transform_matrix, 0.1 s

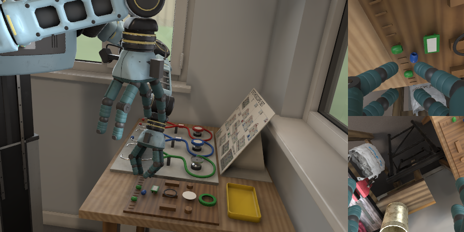R 535 -69 334, 0 0 -100, 0 100 0, 112, tips 19 -66 131, 19 66 131, -19 66 131, -19 -66 131. L 385 172 65, 5 -39 -92, 99 17 -1, 17, tips 19 17 131, 19 -17 131, -19 -17 131, -19 18 131. Base. Camera 868 -474 522, -49 81 -31, 83 54 9
right matrix: -1.000 0.000 -0.001 0.535 0.000 1.000 -0.002 -0.069 0.001 -0.002 -1.000 0.334; gripper: 0.112; thumb: 0.019 -0.066 0.131; index: 0.019 0.066 0.131; middle: -0.019 0.066 0.131; ring: -0.019 -0.066 0.131
left matrix: -0.160 0.986 0.054 0.385 0.904 0.168 -0.393 0.172 -0.397 -0.014 -0.918 0.065; gripper: 0.017; thumb: 0.019 0.017 0.131; index: 0.019 -0.017 0.131; middle: -0.019 -0.017 0.131; ring: -0.019 0.018 0.131
base: 0.000 0.000 0.000

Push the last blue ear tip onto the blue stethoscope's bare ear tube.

right matrix: -1.000 0.000 -0.001 0.535 0.000 1.000 -0.002 -0.068 0.001 -0.002 -1.000 0.334
left matrix: -0.139 0.987 0.079 0.404 0.874 0.159 -0.459 0.148 -0.466 0.005 -0.885 0.048
